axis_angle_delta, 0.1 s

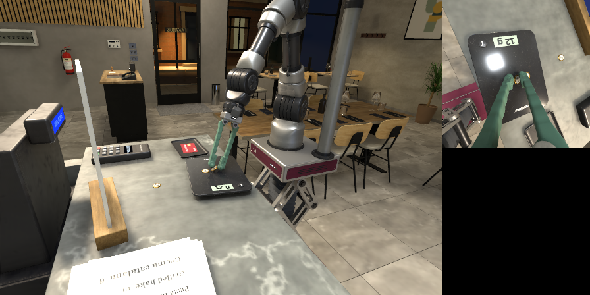R 466 242 44, 37 22 -90, 93 -16 34, 13. Camera 704 873 400, -34 -85 -41, -93 36 3

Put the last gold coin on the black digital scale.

position: -1.1 0.1 0.5; rotation: 0.79 0.57 0.23 0.2; gripper: 1.8
